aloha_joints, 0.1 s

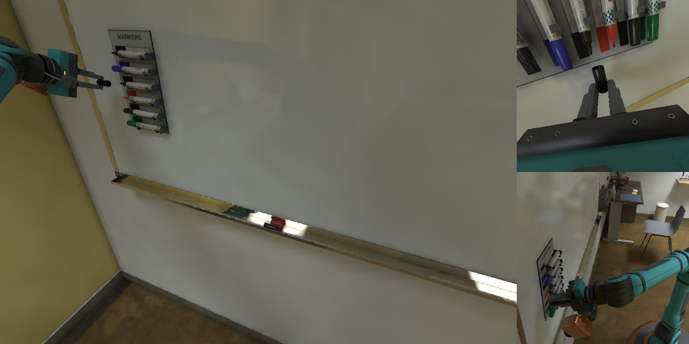R joints -69 -1 83 -57 56 -27, 464 604 1269, 87 32 -37, -35 -13 -93, 17. Camera 221 -278 1432, 63 59 -52, 69 -73 1
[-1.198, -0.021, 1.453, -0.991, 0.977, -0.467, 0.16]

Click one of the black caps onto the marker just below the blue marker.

[-1.177, -0.011, 1.446, -0.982, 0.959, -0.478, 0.00]
